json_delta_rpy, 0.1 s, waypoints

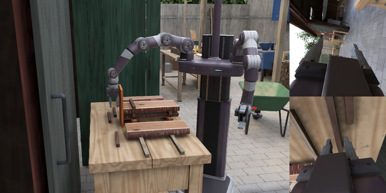R 406 -573 50, -1 1 -100, 56 -83 -1, 36. L 478 264 96, 100 0 -6, -6 0 -100, 80. Base. Camera 2042 398 630, -88 -40 -26, -41 91 0

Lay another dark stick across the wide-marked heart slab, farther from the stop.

{"right": {"position": {"x": 0.7, "y": 0.5, "z": -3.9}, "rotation": {"roll": -0.2, "pitch": -0.2, "yaw": 0.0}}, "left": {"position": {"x": -0.6, "y": 0.2, "z": 0.1}}, "base": {"forward": 0.1, "left": -0.3, "turn_left": 0.0}}
